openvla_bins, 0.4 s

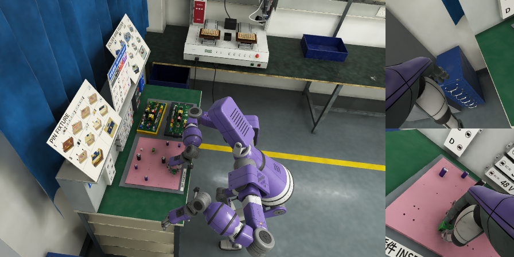R -113 262 1710, -6 68 73, -99 -12 3, 10, tips 15 34 124, 23 58 125, 6 59 125, -10 40 63. L -79 447 1330, -6 67 74, 98 -10 17, 96, tips 15 12 123, 21 -106 124, 4 -106 125, -13 -107 122. Base. Camera 1480, 6 -68 -73

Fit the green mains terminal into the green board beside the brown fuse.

135 87 136 128 128 128 0 128 128 128 128 128 128 128 128 128 128 128 126 128 128 128 128 128 128 255 128 128 128 128 128 128 128 128 128 128 128 128 128 128 128
